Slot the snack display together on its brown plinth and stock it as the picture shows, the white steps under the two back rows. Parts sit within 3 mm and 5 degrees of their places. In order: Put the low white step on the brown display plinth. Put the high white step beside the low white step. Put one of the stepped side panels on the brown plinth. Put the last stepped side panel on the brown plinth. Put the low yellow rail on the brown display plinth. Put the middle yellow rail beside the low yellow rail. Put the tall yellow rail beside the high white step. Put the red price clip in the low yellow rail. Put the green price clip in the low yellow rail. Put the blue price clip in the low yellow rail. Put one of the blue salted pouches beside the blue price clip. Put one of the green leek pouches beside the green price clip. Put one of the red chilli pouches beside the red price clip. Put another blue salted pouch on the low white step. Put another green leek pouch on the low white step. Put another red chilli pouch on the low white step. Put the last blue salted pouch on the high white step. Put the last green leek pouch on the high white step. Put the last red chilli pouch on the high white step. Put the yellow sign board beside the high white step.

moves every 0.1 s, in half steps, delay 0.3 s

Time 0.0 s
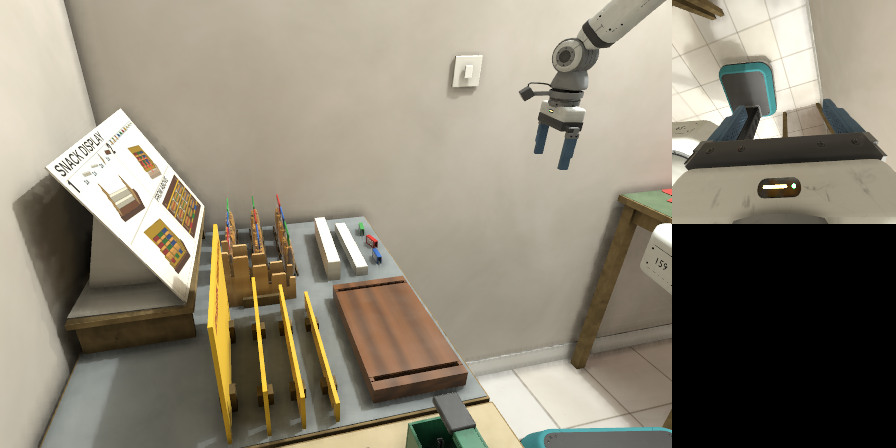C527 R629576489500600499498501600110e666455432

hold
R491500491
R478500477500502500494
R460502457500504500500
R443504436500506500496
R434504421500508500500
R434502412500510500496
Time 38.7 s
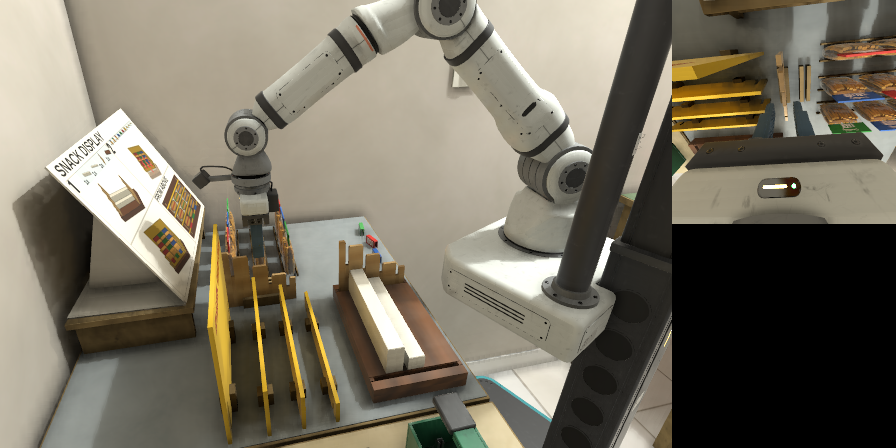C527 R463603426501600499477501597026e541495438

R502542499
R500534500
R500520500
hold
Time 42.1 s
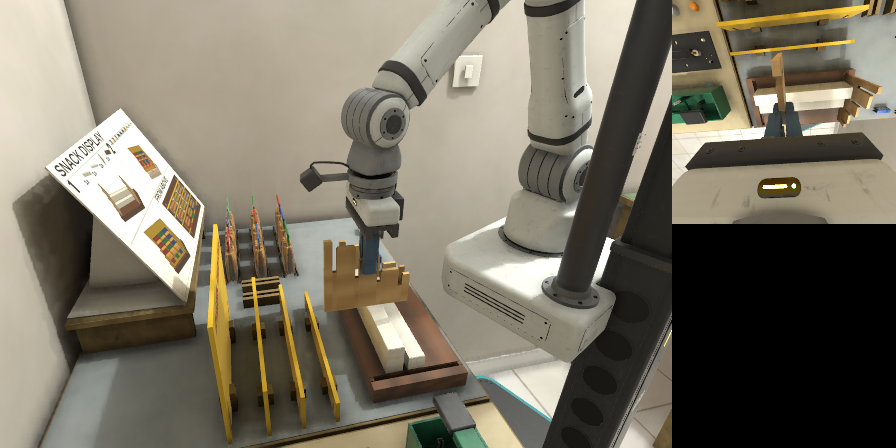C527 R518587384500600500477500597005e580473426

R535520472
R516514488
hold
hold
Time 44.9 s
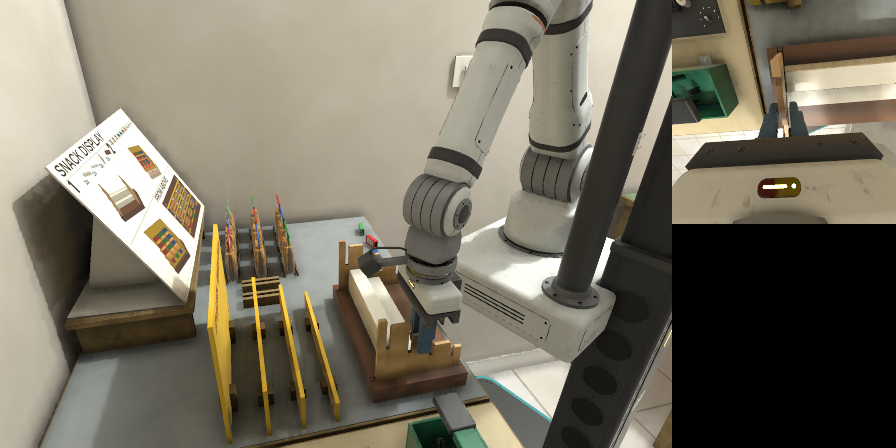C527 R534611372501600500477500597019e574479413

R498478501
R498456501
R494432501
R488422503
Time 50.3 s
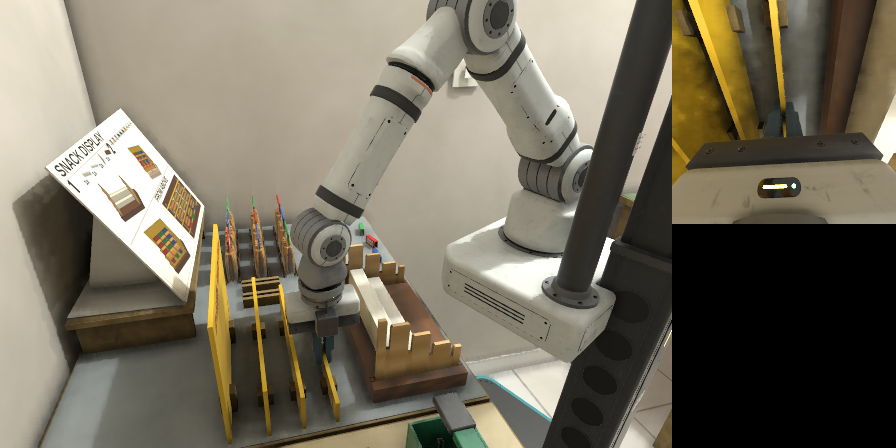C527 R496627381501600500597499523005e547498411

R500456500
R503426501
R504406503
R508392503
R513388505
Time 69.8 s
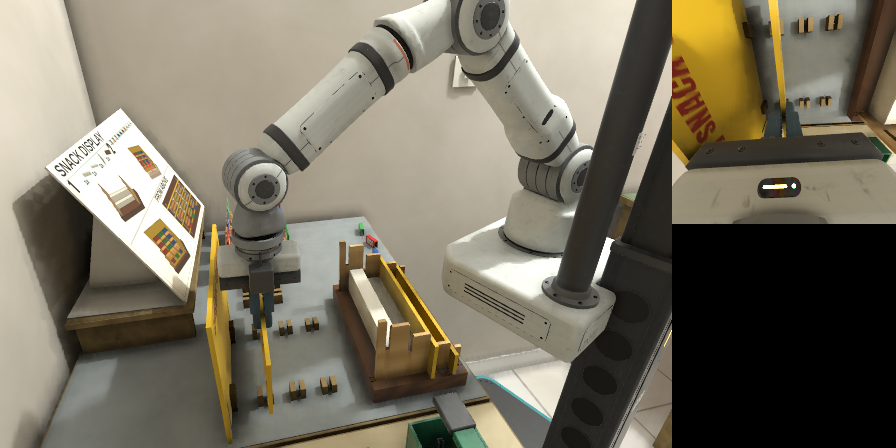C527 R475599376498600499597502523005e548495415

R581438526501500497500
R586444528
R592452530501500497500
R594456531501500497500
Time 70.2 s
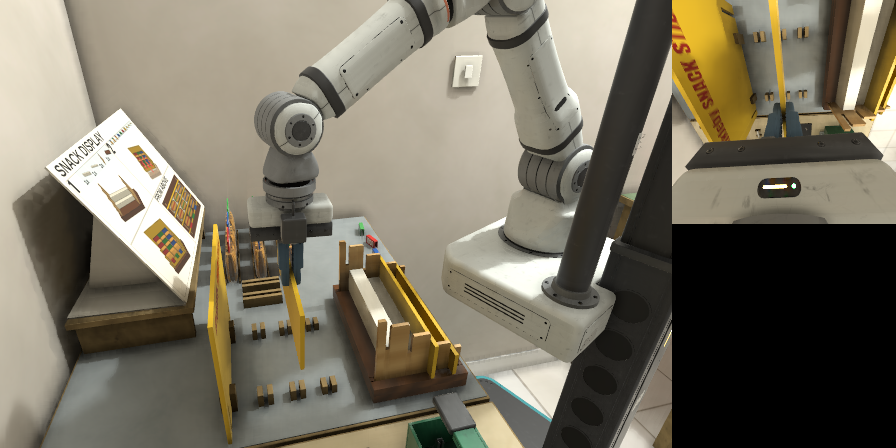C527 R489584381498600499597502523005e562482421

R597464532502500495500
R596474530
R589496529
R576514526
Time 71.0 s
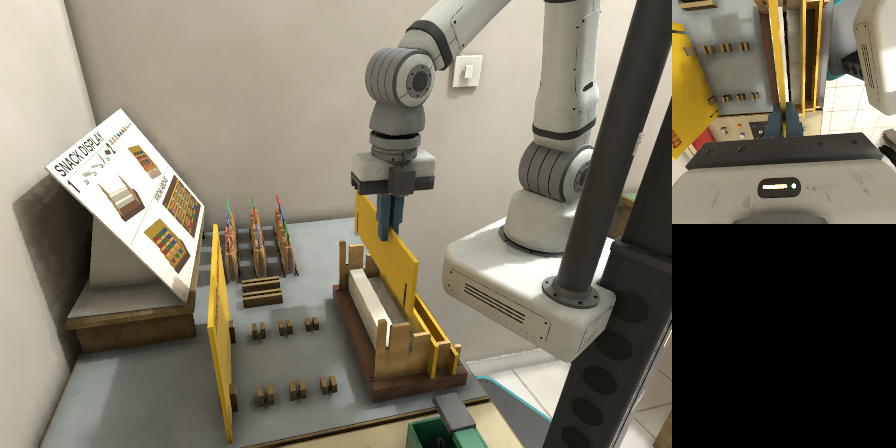C527 R524576392500600500597500523005e590469435

hold
hold
R499506498
R501512497
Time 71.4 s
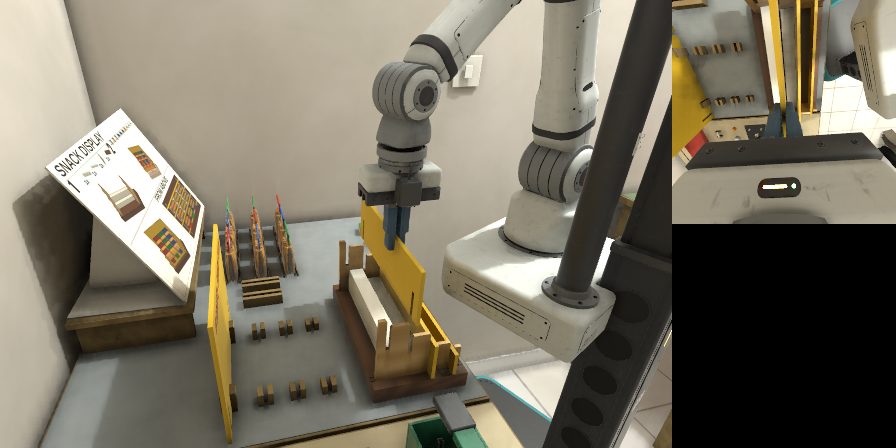C527 R524579393500600500597500523005e589469434

R502520499
R500524500
R498528501500502500500
R500532500
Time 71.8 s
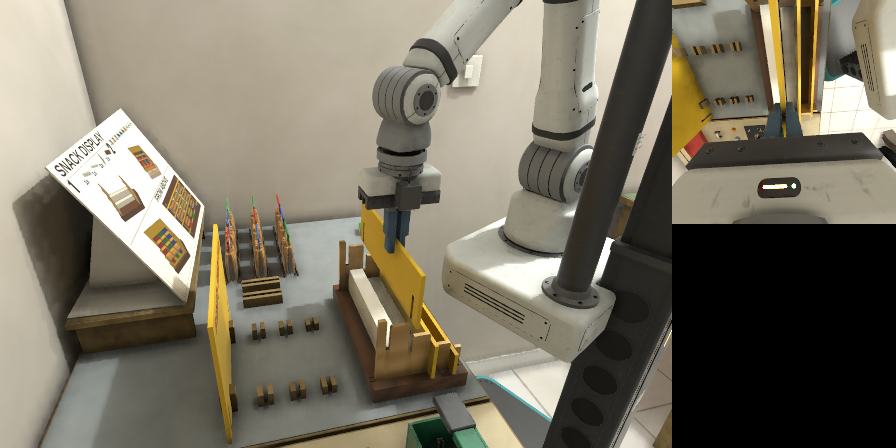C527 R524582392501600500597499523005e588469434

R500534500
R500534500
R500534500
R500534500
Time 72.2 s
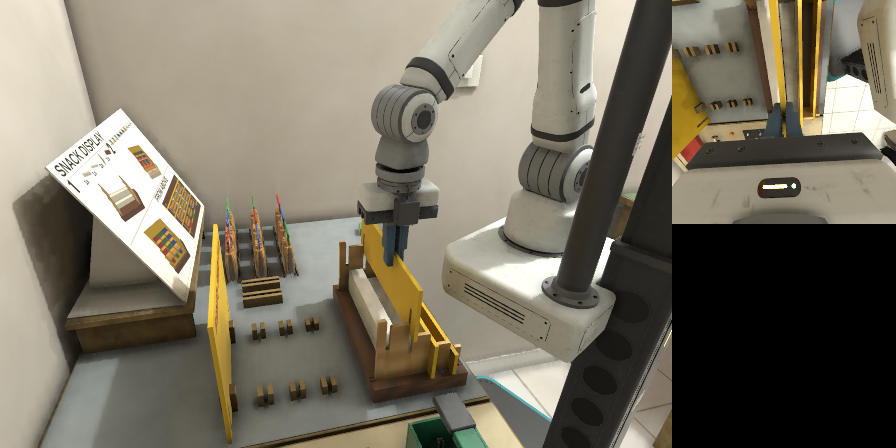C527 R524588392501600500598499522005e584471431

R500528500
R500524500
R501526502
R501530502
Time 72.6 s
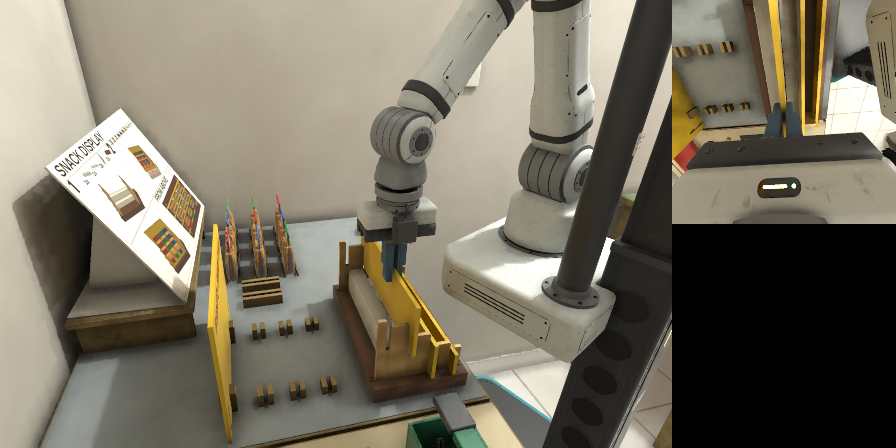C527 R524595392501600500598499522005e580472429

R500534500
R500534500
R500532500
R501526502
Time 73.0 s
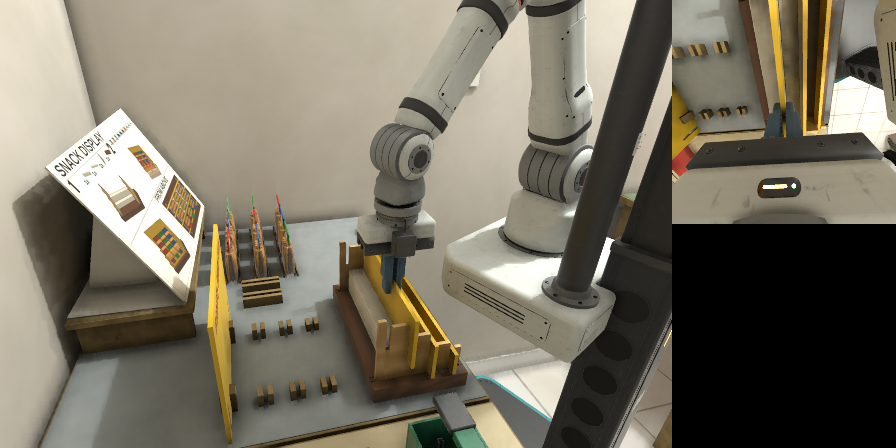C527 R524601393501600500598499522005e576474426

R500516500
hold
hold
R500500500
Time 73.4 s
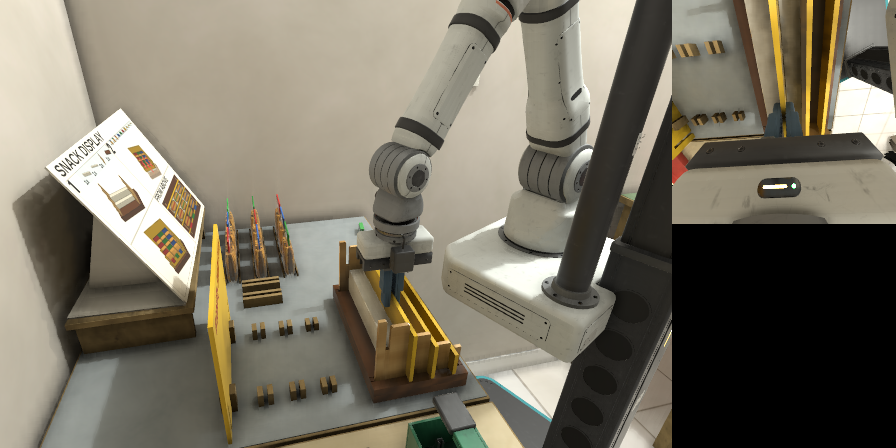C527 R524607393501600500598499522005e573476424

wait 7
R500500500500500500514
R500500500500500500511
hold
hold
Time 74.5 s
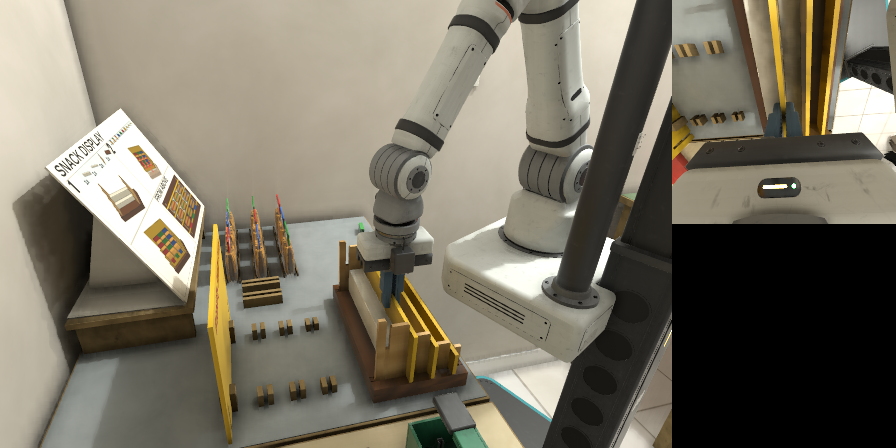C527 R524607393501600500598499522005e573476424

hold
hold
hold
hold
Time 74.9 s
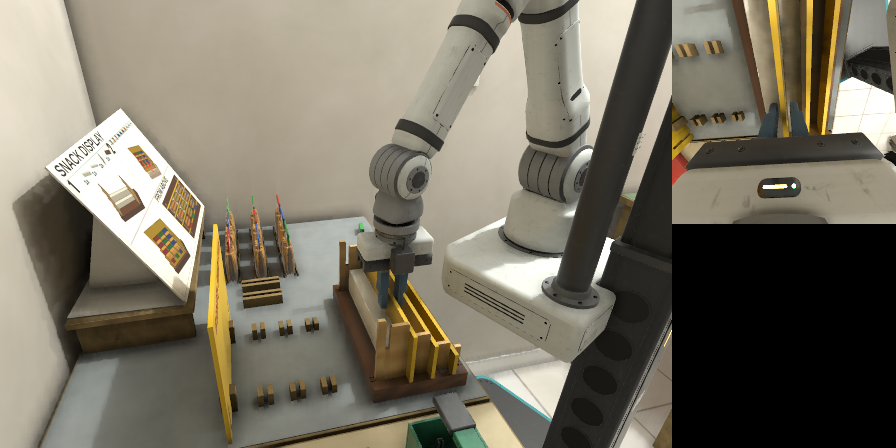C527 R524607393501600500598499522016e573476424

R500480500
R500462504
R499450527
R499454554
R499466582500498500500
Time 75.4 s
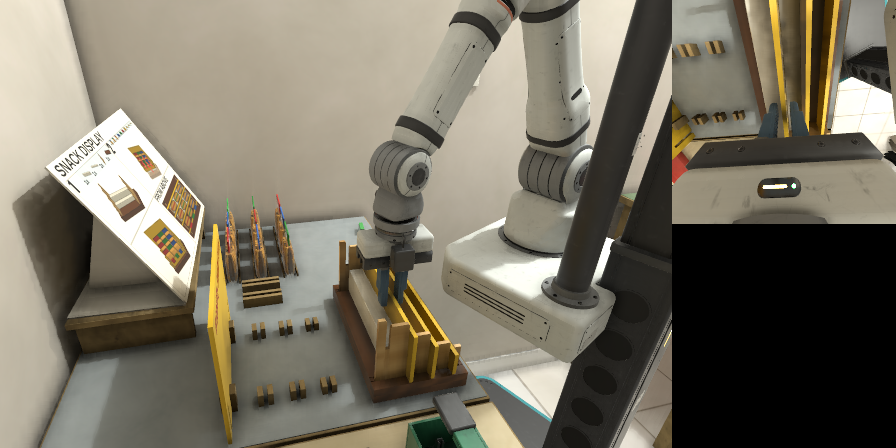C527 R524603393501600500598499522016e576475426

R502480603502496499503
R502492612502490499500
R501500615500486500505
R501504615500486500500
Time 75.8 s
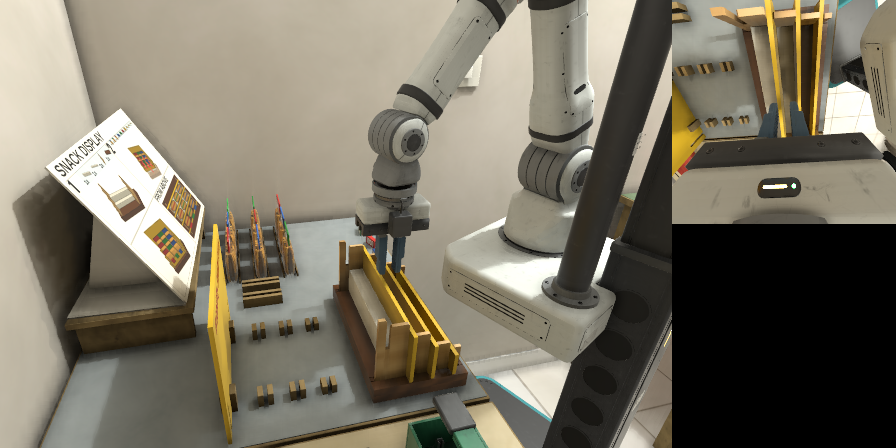C527 R524596408501600500597499524016e582470435

R501504615503486501500
R499506614503488501500
R501508615502488499503
R501512615502488499500
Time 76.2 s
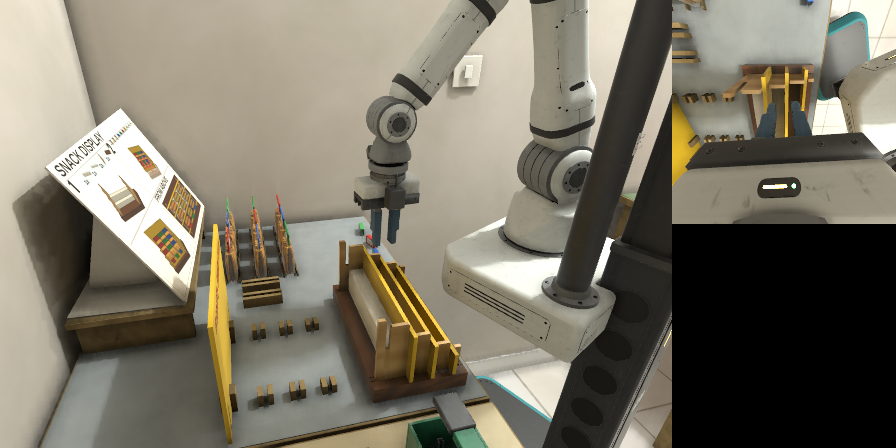C527 R525596428501600499595500532021e585469442

R501514615503488501500
R500520613503486501500
R500526613502484499500
R500536608502488499500
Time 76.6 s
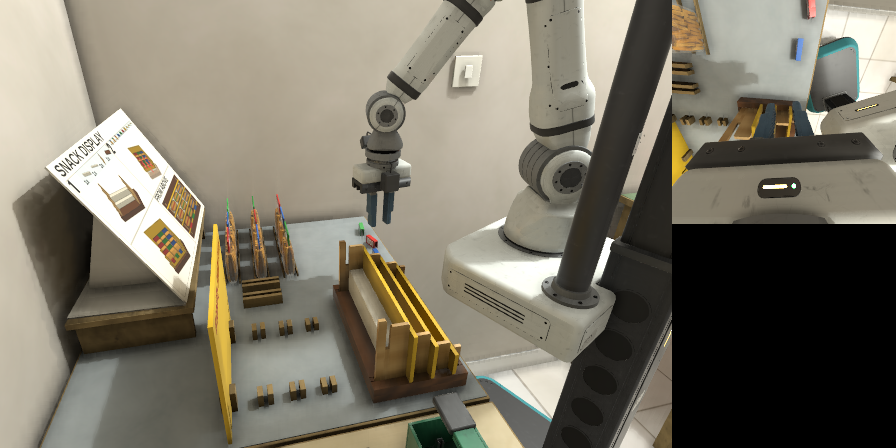C527 R525598454500600499591500541024e585469451

R502546603502494499505
R502560588
R499570569
R499564540503500501497
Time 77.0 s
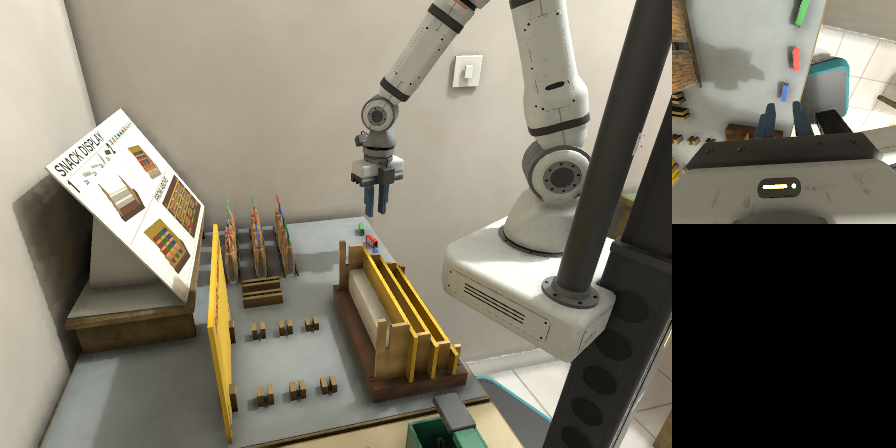C527 R525604474501600499588500547024e580471457

R500546518
R500524504
hold
R500502500
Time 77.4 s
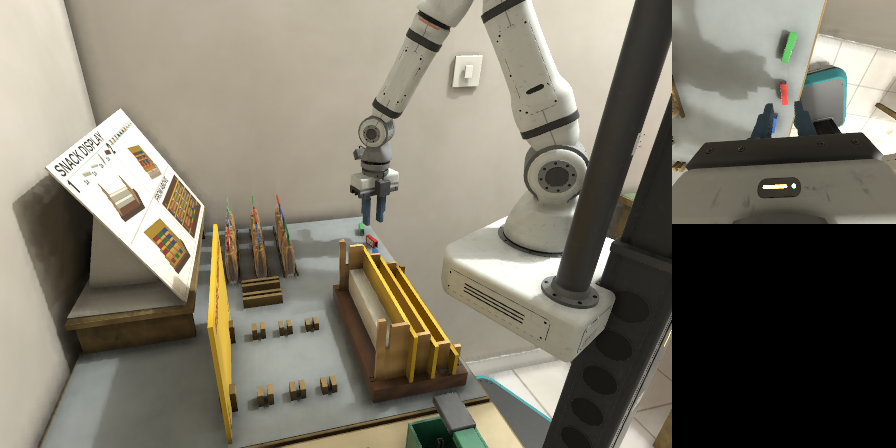C527 R525617486501600499588500548026e567478468

hold
hold
hold
R500514500
R500530500
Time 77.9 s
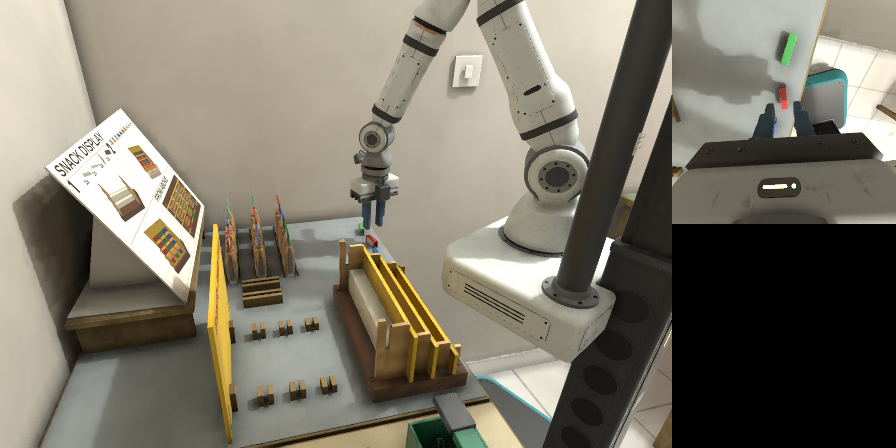C527 R525618486500600500588500548026e566478468

R500542500
R500542500
R500536500
R500528500
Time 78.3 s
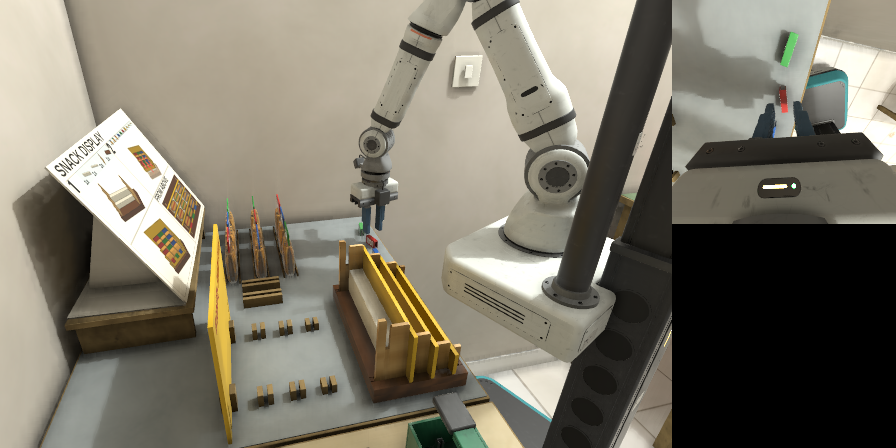C527 R525624486501600500588500548026e561481470

R500514500
R500504500
hold
R500500500500500500474
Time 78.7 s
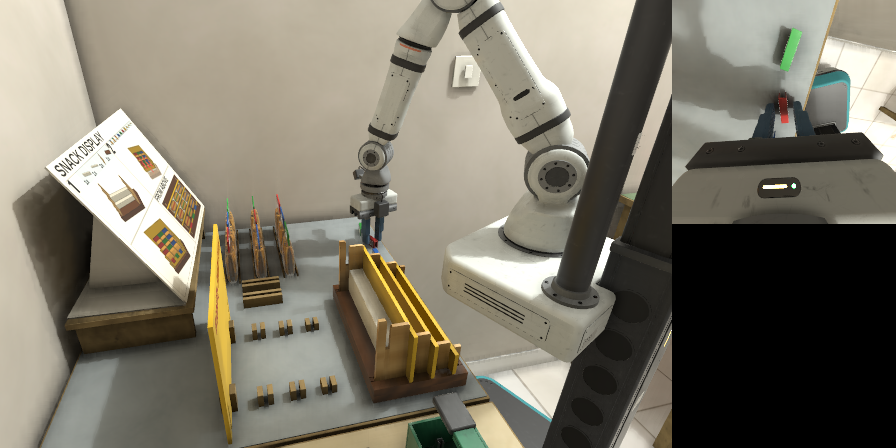C527 R525630486501600500588500548026e556485472

hold
hold
hold
hold
hold
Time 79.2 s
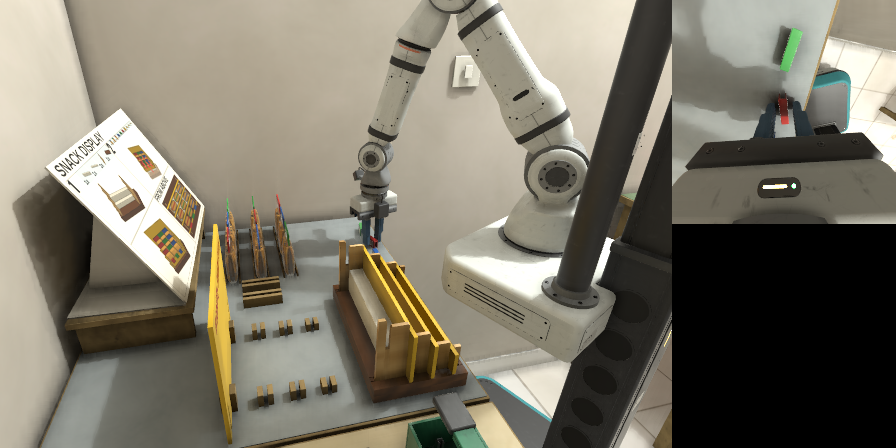C527 R525630486500600500588500548015e556485472

hold
hold
R501482497
R500460496
R503436483
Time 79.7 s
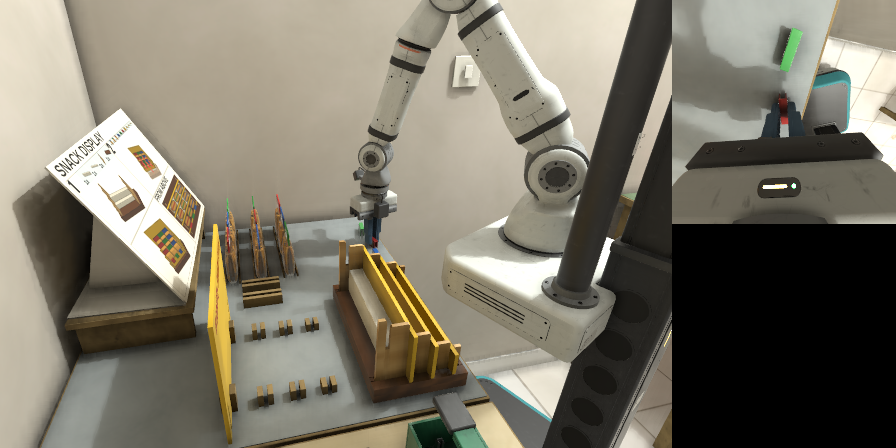C527 R525630486500600500588500548010e556485472

R507424468
R510424447
R514432427
R517448410499502498500
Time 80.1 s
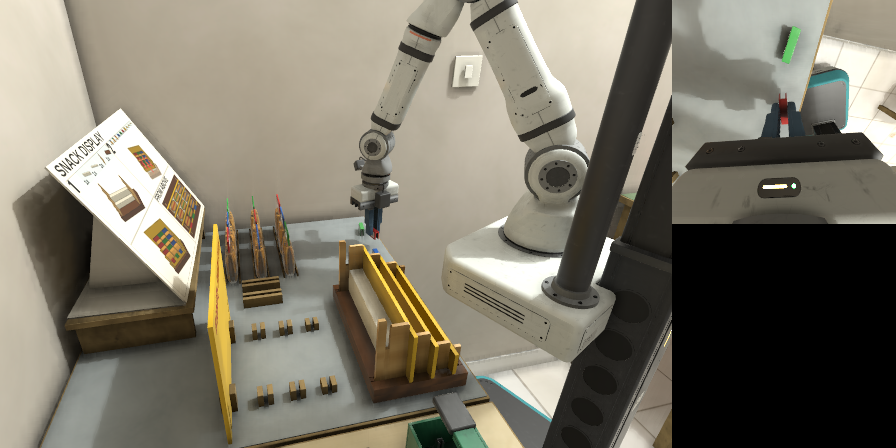C527 R526618483500600500588500548010e566478466

R518460403497506499500
R518474398498510501500
R519482396498514501500
R520490393499514498500
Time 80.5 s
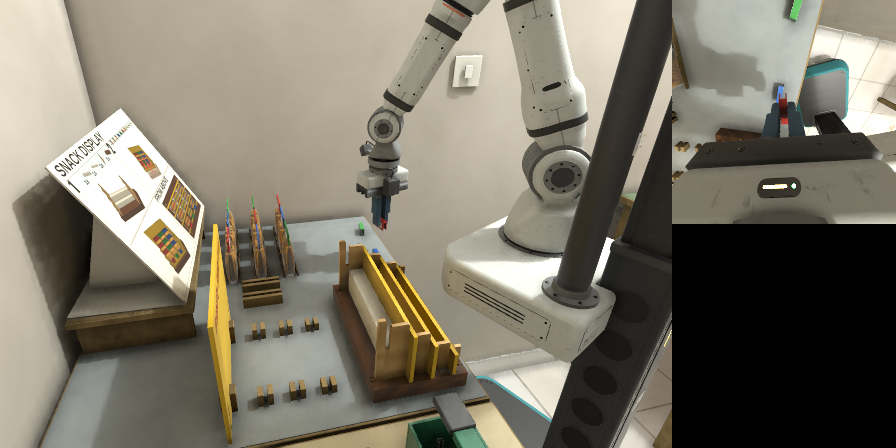C527 R529607466501600500589499546010e579471455

R520494393497512499500
R520500393497510499500
R520502393498508501500
R520504393498508501500
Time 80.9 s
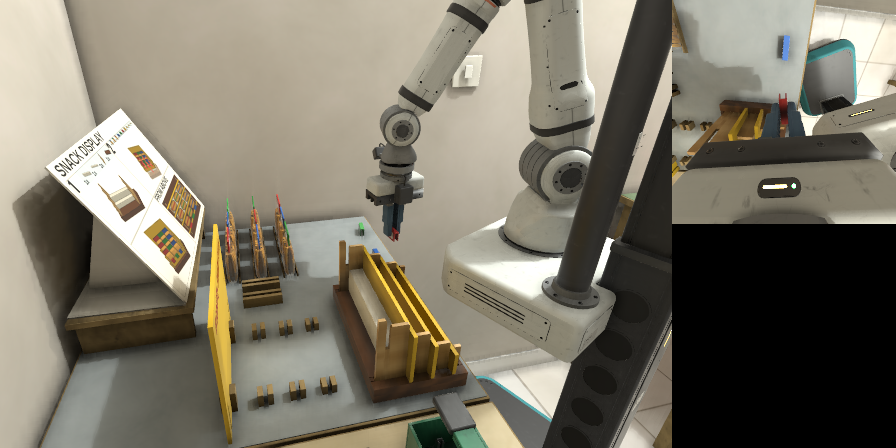C527 R533604444501600501593499538010e585469447

R520506393497510499500
R520506393497512499500
R520506393497514499500
R522508392498512501500
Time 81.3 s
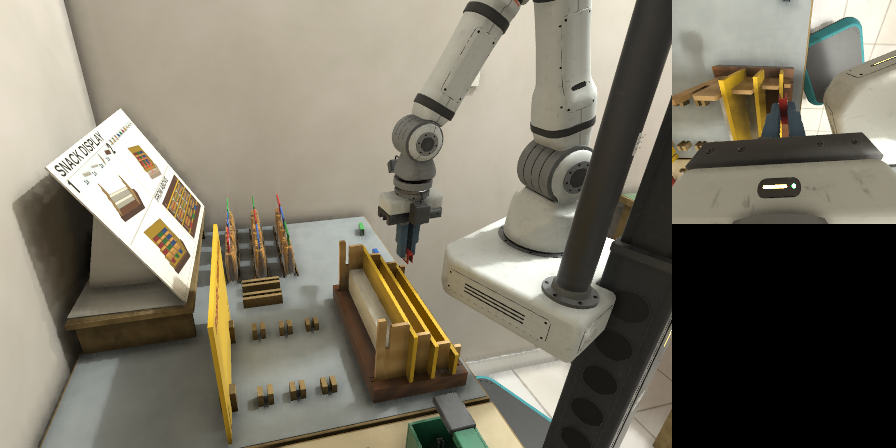C527 R537604423500600501595499532010e586469440

R520510393499510498500
R518514398499506498500
R517514410
R513516434
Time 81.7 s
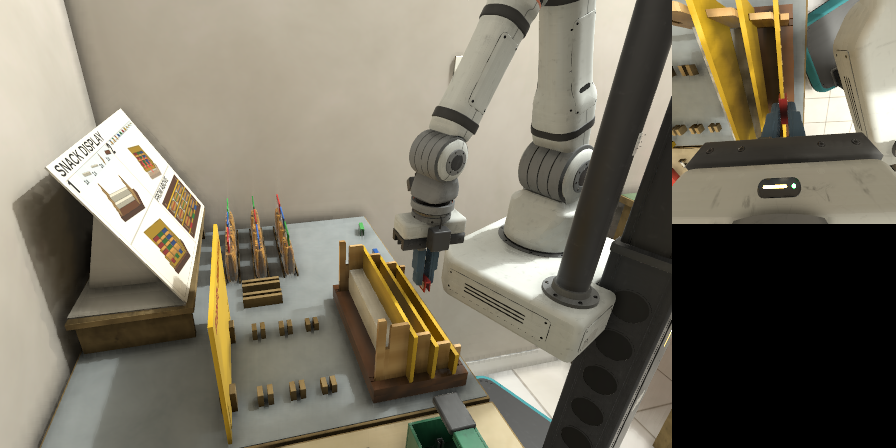C527 R542606401500600501597499524010e585471430

R508516456
R502512477
hold
hold
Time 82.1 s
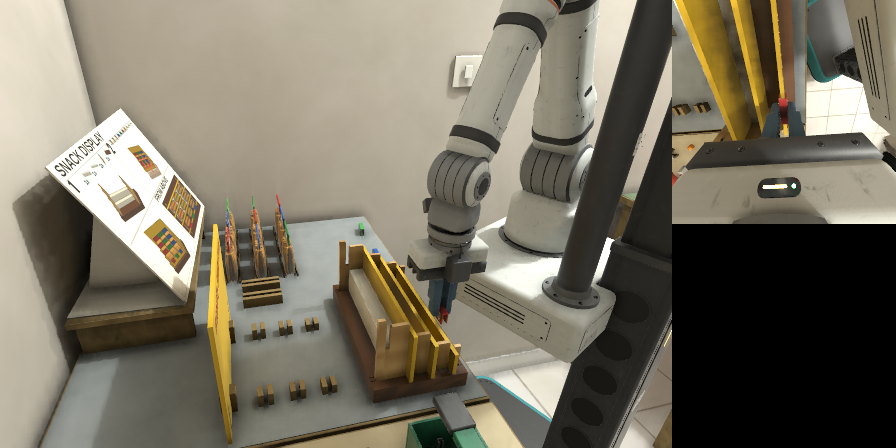C527 R544609387501600501597499523010e582473422

hold
R498506501
R498512501
R500518500
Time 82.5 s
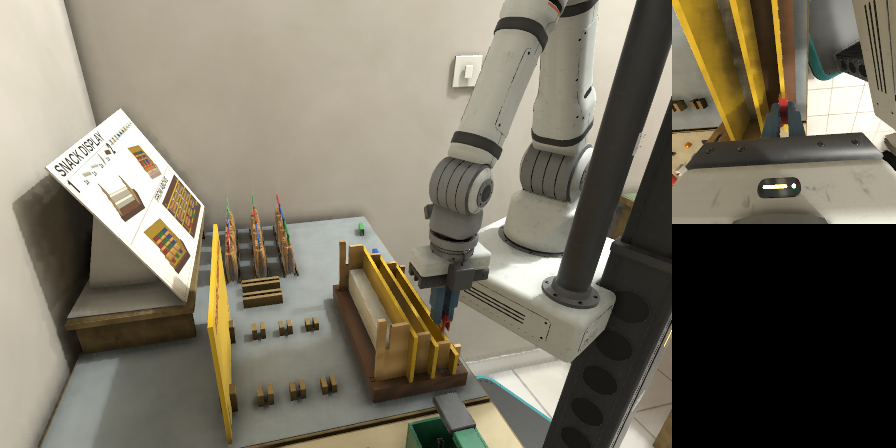C527 R544609386501600501597499523010e582474421

R500520500
R500520500
R500518500
R500516500
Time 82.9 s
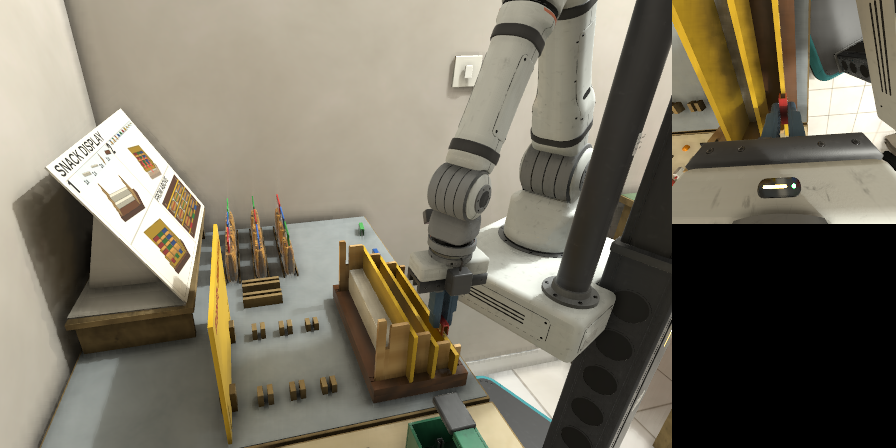C527 R544613386501600501597499523010e580475419

R500514500
R501508502
hold
R500500500
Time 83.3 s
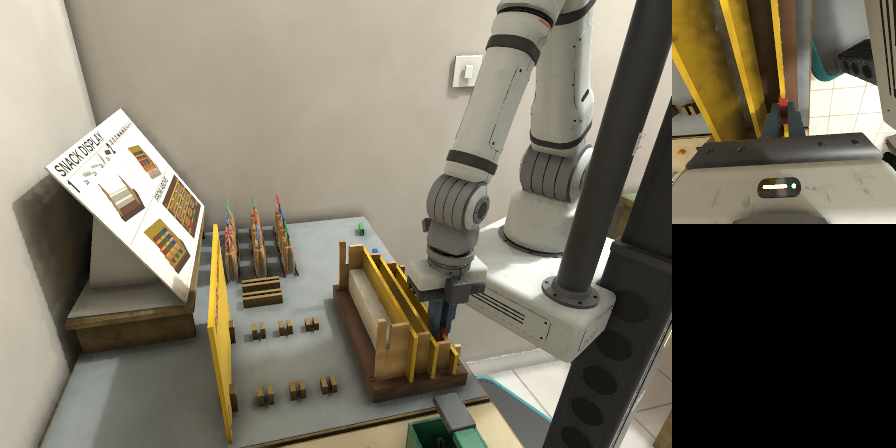C527 R544616386501600501597499523010e577477417

hold
R499500498500500500514
R500500500500500500511
hold
hold
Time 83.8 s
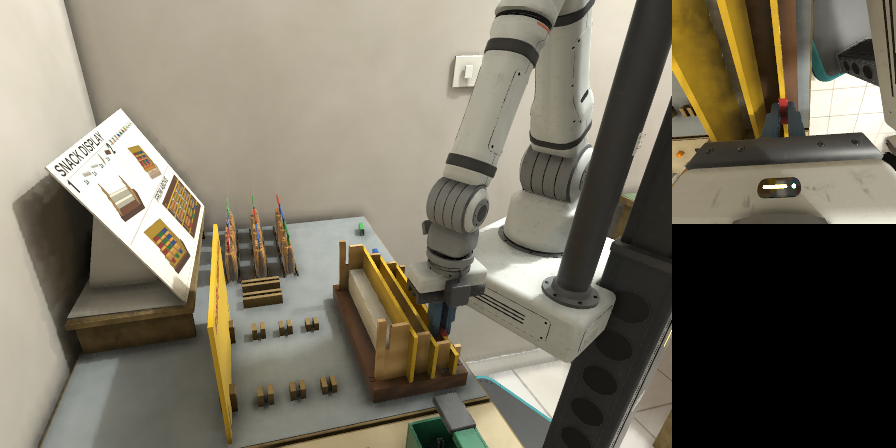C527 R544616386501600501597499523010e577477417

hold
hold
hold
hold
hold
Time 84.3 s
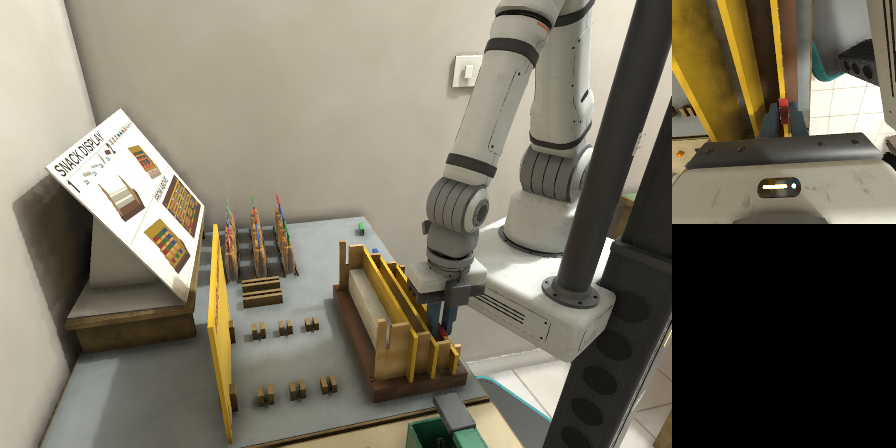C527 R544616386501600501597499523021e577477417

hold
R500480500
R500460504
R495442527
R488440554
R480454580500502500500
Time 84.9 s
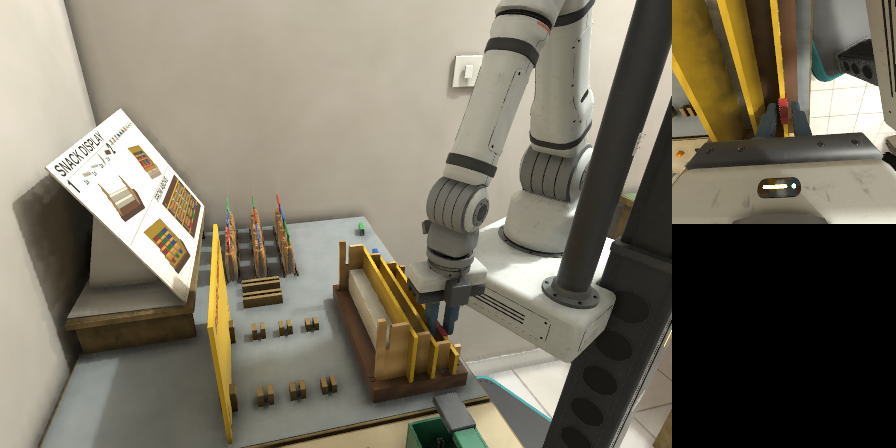C527 R544615386501600501597499523021e578476417

R477472597500504500504
R477488606500504500500
R477498610500506500500
R477504610503506501500
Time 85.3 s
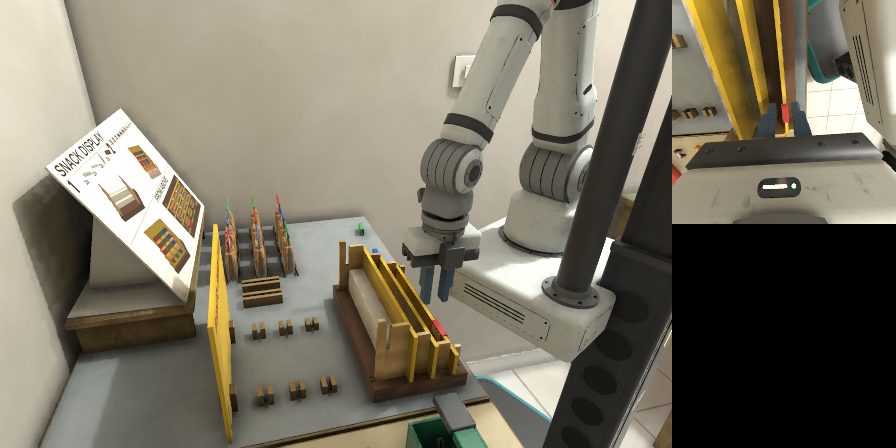C527 R542604398501600500598499522021e586470432

R477508610503506501500
R476510609
R475512611502504499500
R475512611503504501500
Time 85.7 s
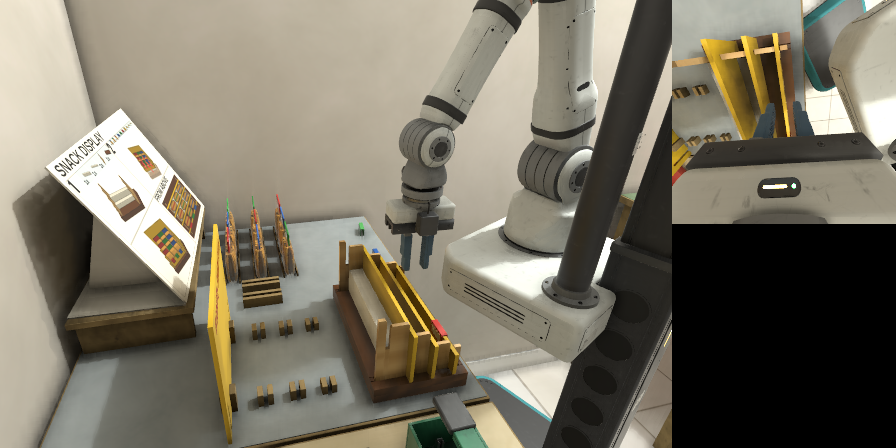C527 R538603418501600499598499518025e587469439

R477512610503504501500
R477510610503504501500
R475510611502504499500
R477512610502504499500
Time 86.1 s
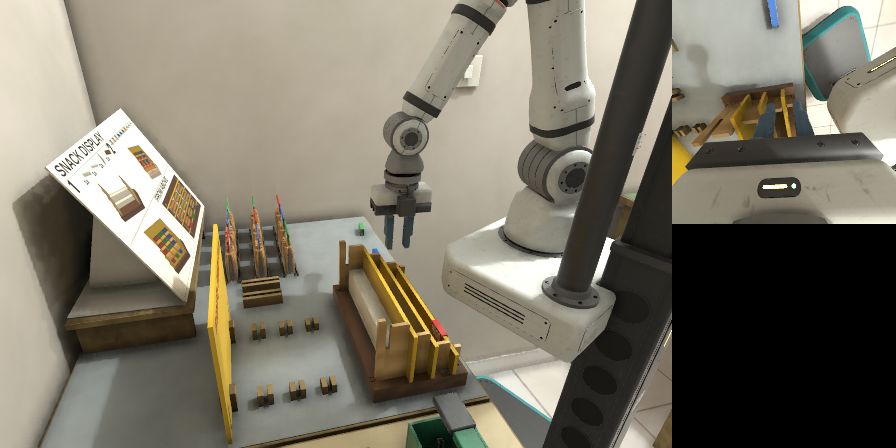C527 R532605443501600499599500515025e583469448

R477512610503504501504
R477512610503504501500
R476514609502506499500
R476518609502506499500
